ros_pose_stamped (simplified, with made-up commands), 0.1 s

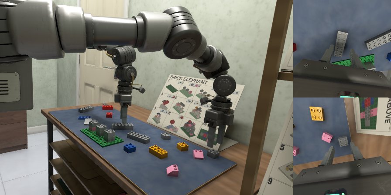R 672 -382 849, 0 0 -100, 100 4 0, 50. L 523 4 844, 0 0 -100, -41 -91 0, 50. Base. Camera 44 -755 1127, 61 77 -19, 79 -61 8
right_pose: {position: {x: 0.6720, y: -0.3817, z: 0.8493}, orientation: {x: -0.693, y: -0.721, z: -0.001, w: 0.003}}
right_gripper: {position: 0.0496}
left_pose: {position: {x: 0.5235, y: 0.0042, z: 0.8437}, orientation: {x: -0.978, y: 0.210, z: -0.001, w: 0.001}}
left_gripper: {position: 0.0497}
base: {forward: 0.0000, left: 0.0000, turn_left: 0.000}

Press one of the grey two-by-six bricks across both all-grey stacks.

right_pose: {position: {x: 0.6738, y: -0.3834, z: 0.8430}, orientation: {x: -0.697, y: -0.717, z: -0.001, w: 0.003}}
left_pose: {position: {x: 0.5237, y: 0.0041, z: 0.8435}, orientation: {x: -0.978, y: 0.210, z: -0.001, w: 0.001}}
